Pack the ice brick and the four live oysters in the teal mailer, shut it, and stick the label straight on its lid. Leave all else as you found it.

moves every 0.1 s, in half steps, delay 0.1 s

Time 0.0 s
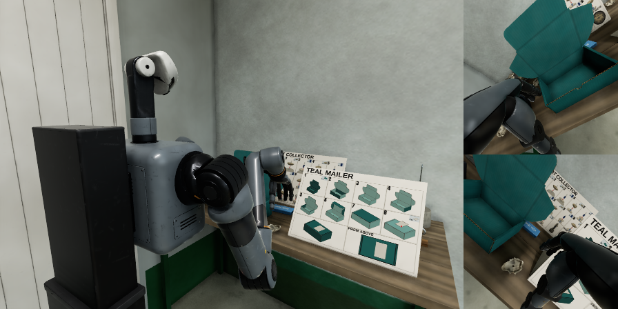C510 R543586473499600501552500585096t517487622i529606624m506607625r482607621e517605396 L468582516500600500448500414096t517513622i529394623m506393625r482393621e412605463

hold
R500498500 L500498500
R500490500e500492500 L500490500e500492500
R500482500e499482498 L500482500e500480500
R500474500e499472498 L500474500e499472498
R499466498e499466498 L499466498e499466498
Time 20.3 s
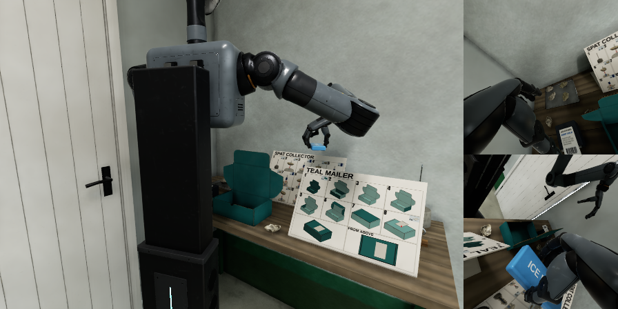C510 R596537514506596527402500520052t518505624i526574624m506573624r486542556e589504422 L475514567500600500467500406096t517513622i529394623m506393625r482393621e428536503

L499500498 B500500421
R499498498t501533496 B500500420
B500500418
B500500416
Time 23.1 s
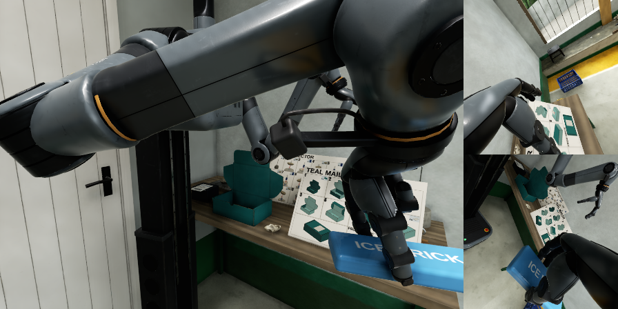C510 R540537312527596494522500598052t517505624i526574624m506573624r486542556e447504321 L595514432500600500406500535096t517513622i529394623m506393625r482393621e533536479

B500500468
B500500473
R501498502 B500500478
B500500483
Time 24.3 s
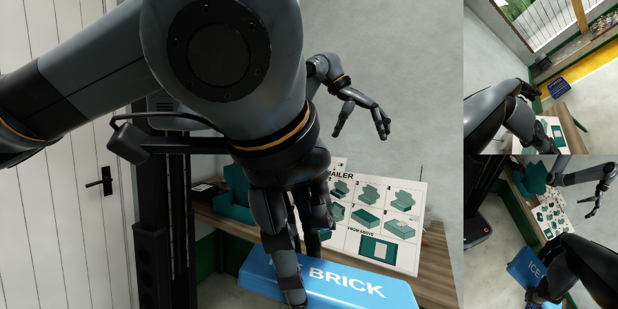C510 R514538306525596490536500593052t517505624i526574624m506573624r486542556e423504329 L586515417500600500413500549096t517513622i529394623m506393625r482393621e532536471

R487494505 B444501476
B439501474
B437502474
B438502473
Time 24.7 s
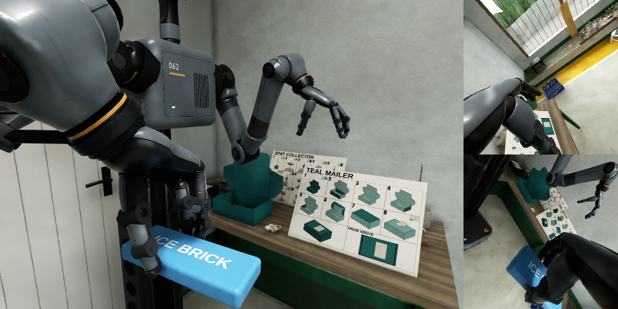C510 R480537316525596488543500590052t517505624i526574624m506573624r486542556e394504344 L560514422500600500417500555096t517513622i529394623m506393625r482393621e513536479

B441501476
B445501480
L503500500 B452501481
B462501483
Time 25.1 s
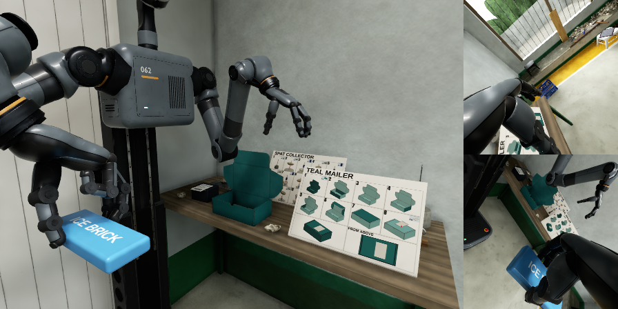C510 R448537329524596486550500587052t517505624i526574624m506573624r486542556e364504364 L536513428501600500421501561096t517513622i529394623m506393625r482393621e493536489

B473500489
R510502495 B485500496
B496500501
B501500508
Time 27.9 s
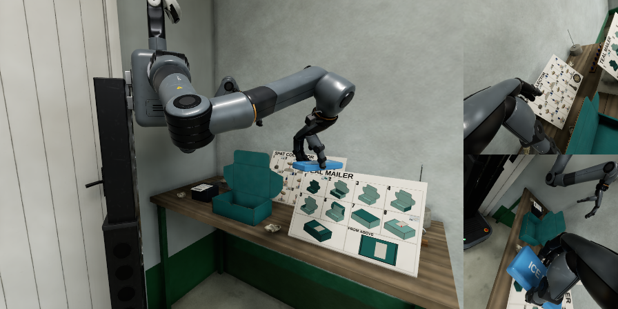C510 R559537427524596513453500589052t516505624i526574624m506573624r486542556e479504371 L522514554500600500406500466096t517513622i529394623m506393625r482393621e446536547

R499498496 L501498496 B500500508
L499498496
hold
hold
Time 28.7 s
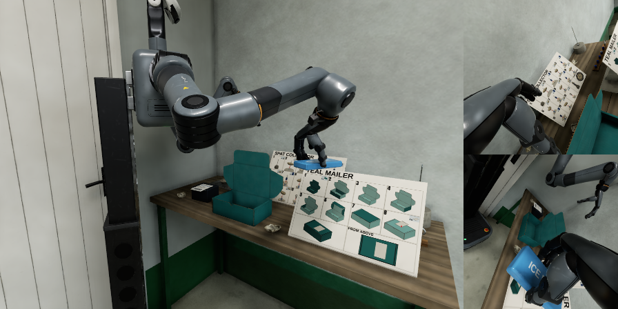C510 R560537429524596513452500587052t516505624i526574624m506573624r486542556e483504373 L520514555500600500407500464096t517513622i529394623m506393625r482393621e444536548

R498528500e500530500 L498528500e500530500
R500542500e500540500 L498542500e498542500
R502548500e500544500 L500550500e494544499
R500546500e500544502 L502550500e494544499
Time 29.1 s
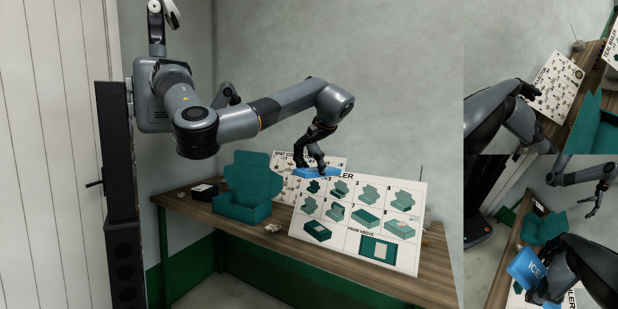C510 R560545429524596513452500587052t517505624i526574624m506573625r486542556e483509373 L520521555500600500407501464096t517513622i529394623m506393625r482393621e443542548

R498540500e500542500 L500542500e500540500
R498526500e502536498 L498526502e512536503
L498510500
hold
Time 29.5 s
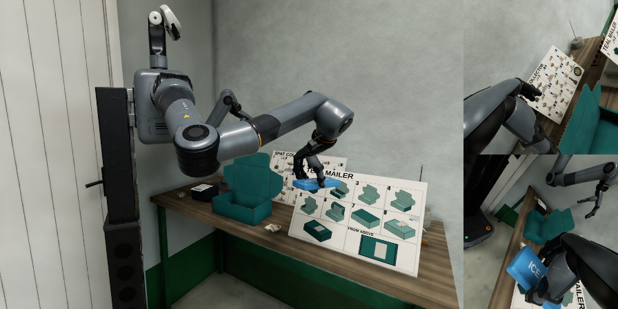C510 R560552429524596513452500587052t517505624i526574624m506573625r486542556e483519373 L520529555500600500407500464096t517513622i529394623m506393625r482393621e443551548

hold
hold
L498500502
R497502514498502500500
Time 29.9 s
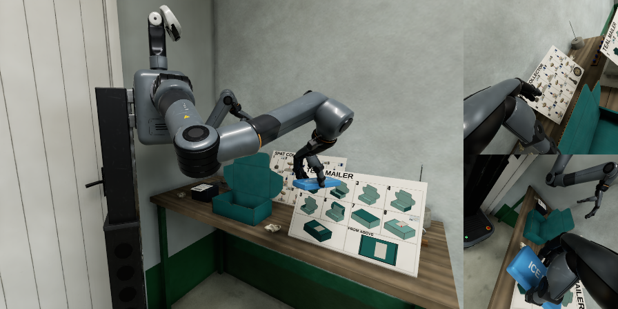C510 R560552429524596513452500587052t517505624i526574624m506573625r486542556e483519373 L520529555500600500407500464096t517513622i529394623m506393625r482393621e444552548

R488510561495512503500
R480518608490520506500
R473522629488522506500
R468524632489524504500
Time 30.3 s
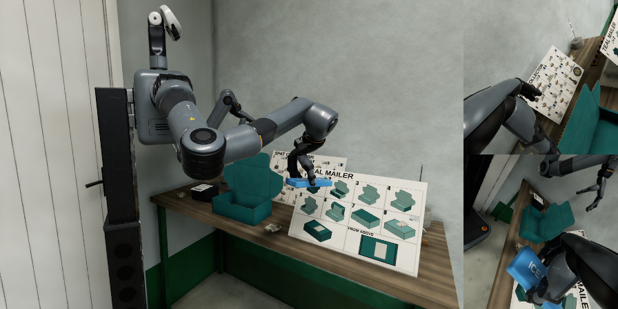C510 R557555445522597505461504592052t517505624i526574624m506573625r486542556e485520375 L520529555500600500407500464096t517513622i529394623m506393625r482393621e444552548

R463528627491524502500
R460530622494524501500e528538547
R457530619494526499500e525544555
R453530617496526499500e521546560
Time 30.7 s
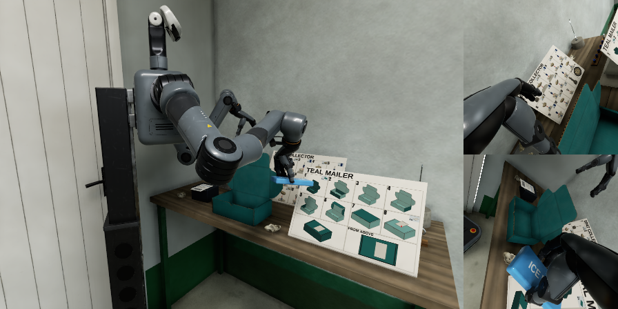C510 R549561472520598494478510597052t517505624i526574624m506573625r486542556e492526383 L520529555500600500407500464096t517513622i529394623m506393625r482393621e444552548

R448532611497526497500e514548565
R446532605497528495500e503548566
R444532592499530496500e493548566
R445532582499532494500
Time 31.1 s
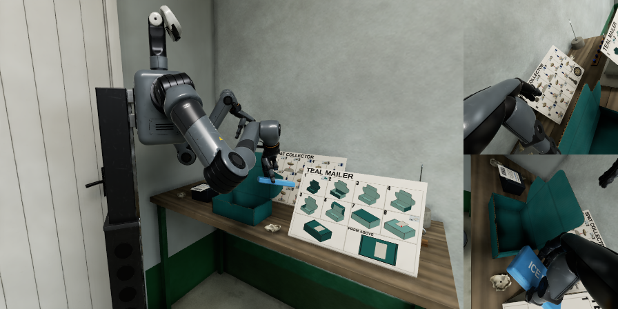C510 R538568496519597486499514599052t517505624i526574624m506573625r486542556e496536397 L520529555500600500407500464096t517513622i529394623m506393625r482393621e444552548

R442534573502532492500
R441536569504532493500
R440540564504534491500
R439546562506536491500
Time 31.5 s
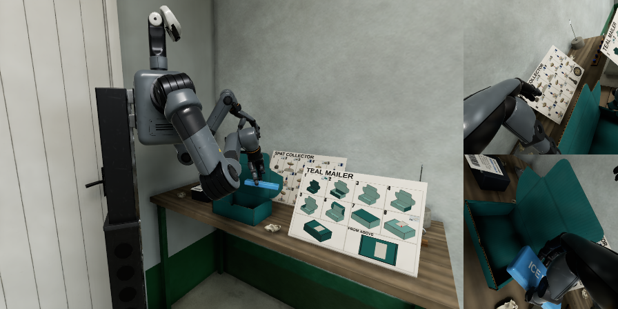C510 R526576511520596483524513596052t517505624i526574624m506573625r486542556e491546411 L520529555500600500407500464096t517513622i529394623m506393625r482393621e444552548

R438554566508538490500
R439564572508538490500
R439574579510538490500
R446572576510534492500
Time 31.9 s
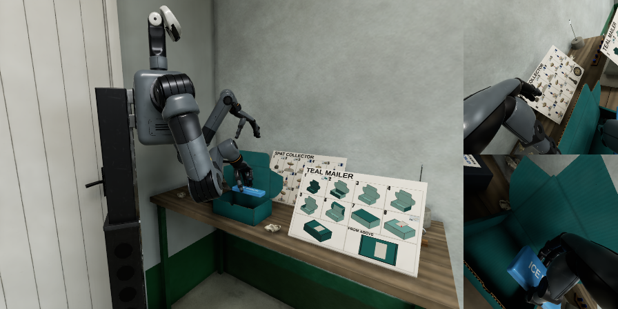C510 R513589527521596482551505586052t517505624i526574624m506573625r486542556e480554424 L520529555500600500407500464096t517513622i529394623m506393625r482393621e444552548

R467542546505520495500
R489514514
R498502500
hold
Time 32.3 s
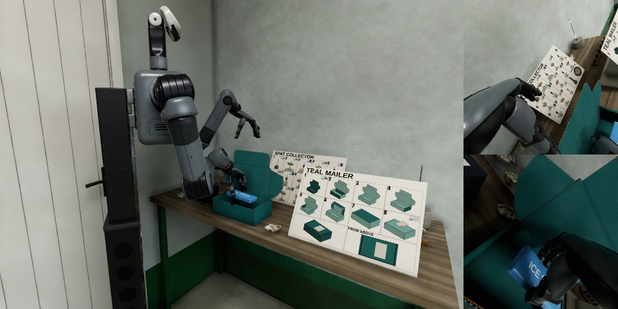C510 R507596535522596483562500579052t517505624i526574624m506573625r486542556e472556434 L520529556500600500407500464096t517513622i529394623m506393625r482393621e444552548

hold
hold
hold
hold
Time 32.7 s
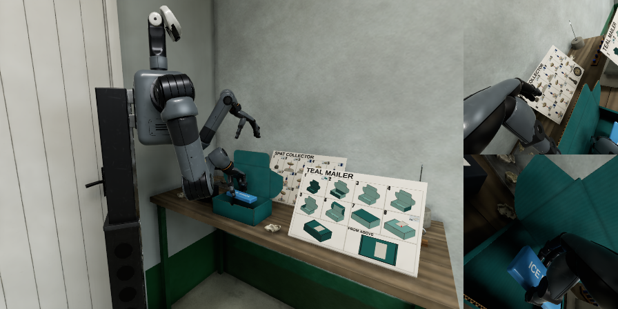C510 R507596535522596483562500579052t517505624i526574624m506573625r486542556e472556434 L520529555500600500407500464096t517513622i529394623m506393625r482393621e444552548

R500500500
hold
hold
R500504500
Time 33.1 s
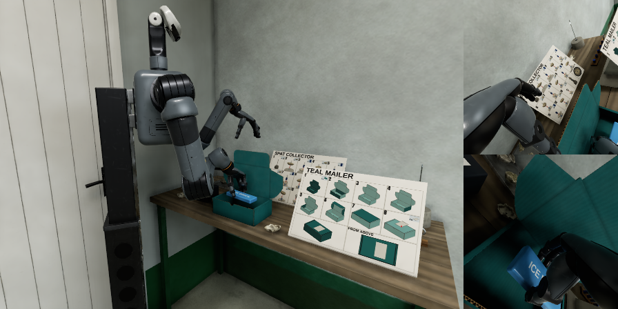C510 R507596535522596483562500579052t517505624i526574624m506573625r486542556e472556434 L520529555500600500407500464096t517513622i529394623m506393625r482393621e444552548

R501532504
R505564507500502498500 L500500500
R505578505
R502578500
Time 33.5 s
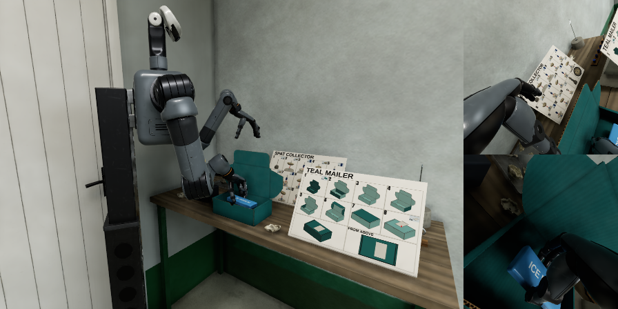C510 R508606536522596483562500578052t517505624i526574624m506573625r486542556e472556435 L520529555500600500407500464096t517513622i529394623m506393625r482393621e444552548

R500562498
R498542498t502525498i500490498m500486495e505498503
R498520500t500509500i500497500m500495499
Rt500499500i500501500m500501500
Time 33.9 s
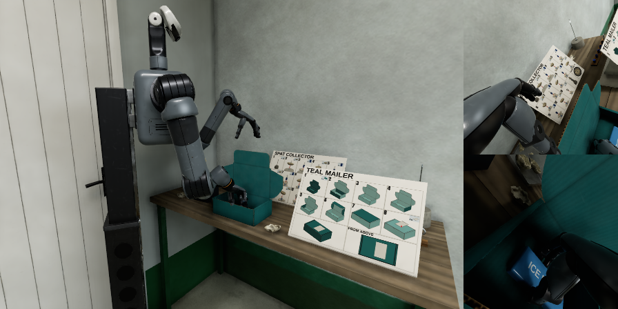C510 R508618536523596483562499578052t516504624i526574624m506573624r486542556e472556436 L520529555500600500407500464096t517513622i529394623m506393625r482393621e444552548

R500508498i500502500m500502500
R500508498500500502500t501499500i500502500m500502500
Rt501499500i500502500m500502500
Rt500495500i501508500m500507500r500499502
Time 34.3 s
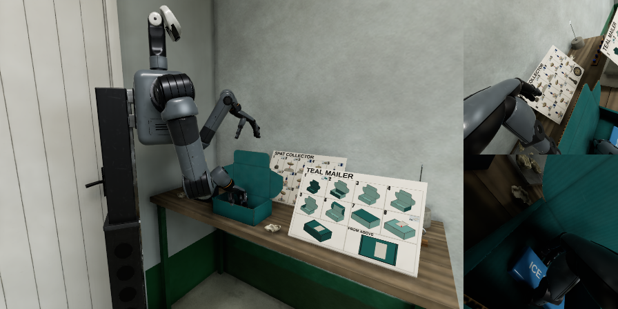C510 R508618536522596483562500578057t517502624i526575624m506575624r486542556e472556436 L520529555500600500407500464096t517513622i529394623m506393625r482393621e444552548

Rt500493500i502517500m500514500r500499505
Rt500496500i502520500m500513500r500499505
Rt500501500i502519499r500499506
R502502498500500500500t500504500i501513499r500499505
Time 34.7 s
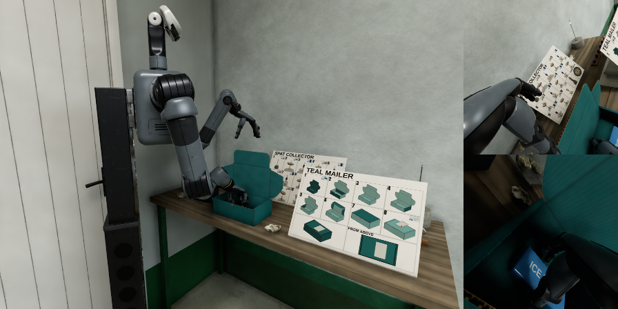C510 R507618536522596483562499578077t517496624i528590625m506589625r487541561e472556436 L520529555500600500407501464096t517513622i529394623m506393625r482393621e444552548

R501498496509500496500t500504500r500499504
R497490495519500490500t500502500i500497501m500499500r500500503
R498488491523500489500t500504500i499492501
R502488490525498489500t500504500i499489501m500497500
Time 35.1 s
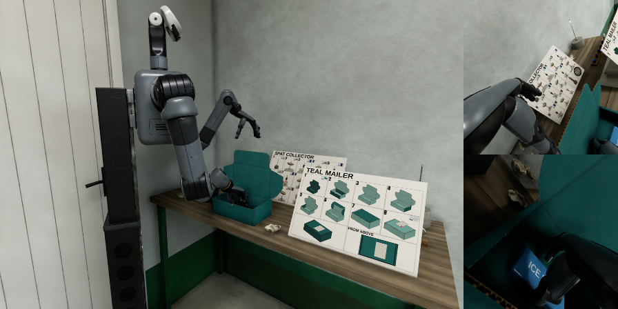C510 R507617536527596492562489578076t517500624i528597624m506590625r487540566e472556433 L520529555500600500407500464096t517513622i529394623m506393625r482393621e444552548

R512492491525498487500t500504500i499494500m500496500
R521496490528498486500t500506500i499493500m500495500
R523498497528498486500t500499500m500495500
R521500507528498486500i499495500m500495500
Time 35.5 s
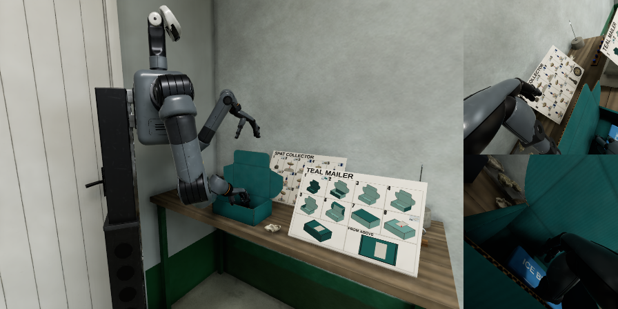C510 R511615534536593512559468574064t517505624i527587625m506585625r487540567e471556424 L520529555500600500407500464096t517513622i529394623m506393625r482393621e444552548

R523500517528498486500i500495500m500496500
R524504522525496487500t501505500i500499500m500499500
R521508517t502511501i500498500m500499500r500500499
Rt502512501m500499500r500500498
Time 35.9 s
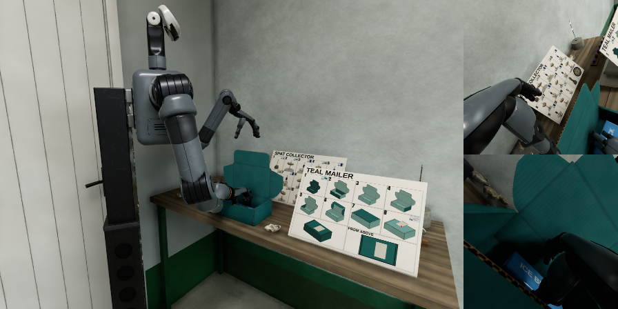C510 R514613538543585529553450568063t515502623i527582625m506581625r487540567e474555423 L520529555501600500407501464096t517513622i529394623m506393625r482393621e444552548

Rt502509500i500497500m500497499r500500497
R504504501502500498500t501506500i500496500m500496500
Rt501505500i500496500m500496500
Rt501505500i500496500m500498500r500500499
